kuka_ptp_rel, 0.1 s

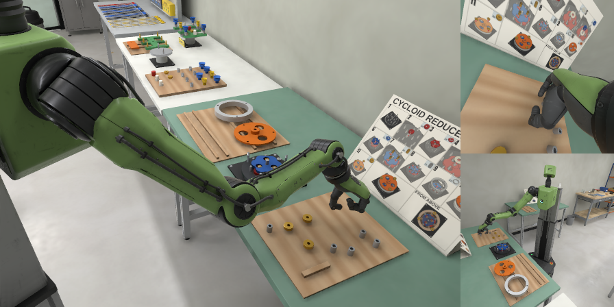R joints 31 27 64 -72 37, 597 -457 899, -7 0 -100, 67 -74 -5, 14, tips 17 27 107, 17 68 108, 7 43 74, -10 40 66. Torso joints 790. Base. Camera -163 -653 1570, 64 52 -56, 64 -77 2

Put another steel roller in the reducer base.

PTP_REL {A1 0.28, A2 1.23, A3 -2.72, A4 1.81, A5 2.18}
GRIP(13.5)
